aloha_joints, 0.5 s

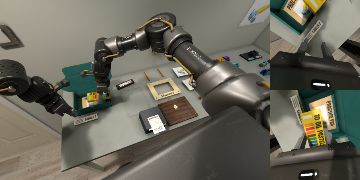R joints 92 10 -111 81 -53 10 -96, 569 -22 120, 1 30 -95, 98 -17 -5, 58. L joints 106 22 -126 106 -44 8 -75, 505 127 146, 0 -23 -97, -93 -36 9, 46. Torso joints 760. Base. Head -26 52. Camera 118 -33 670, 56 -27 -78, -44 -90 0
[1.845, 0.378, -2.203, 1.852, -0.769, 0.139, -1.315, 0.42, 1.612, 0.176, -1.939, 1.414, -0.925, 0.181, -1.672, 0.52, 0.760, 0.000, 0.000, 0.000, -0.451, 0.899]

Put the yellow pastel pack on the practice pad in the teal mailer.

[1.797, 0.404, -2.226, 1.769, -0.729, 0.186, -1.885, 0.42, 1.593, -0.037, -2.007, 1.092, -0.926, 0.281, -1.791, 0.49, 0.760, 0.000, 0.000, -0.001, -0.450, 0.899]
